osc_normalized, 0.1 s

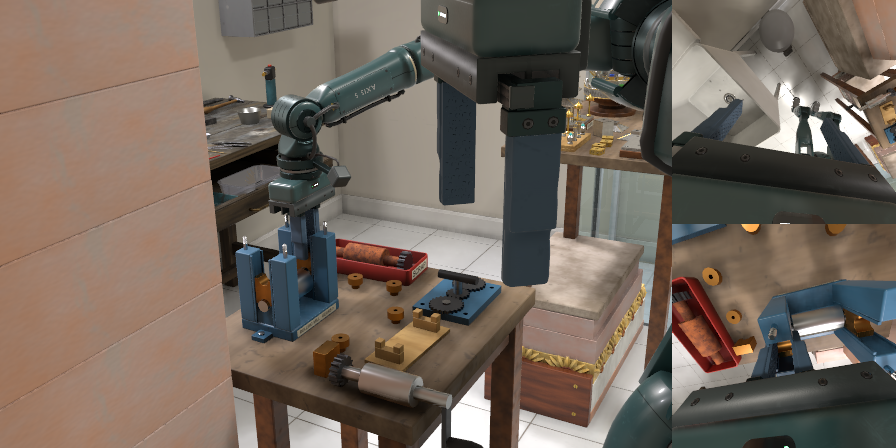R 504 -378 98, -1 1 -100, 64 77 0, 20. L 455 382 414, 0 0 -100, 0 -100 0, 110. Base. Camera 577 769 561, -10 -93 -35, -99 12 -4

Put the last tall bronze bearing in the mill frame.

[-0.001, -0.001, -0.023, 0.000, 0.000, 0.000, 1.00, 0.000, 0.000, 0.000, 0.000, 0.000, 0.000, -1.00, 0.000, 0.000, 0.000]
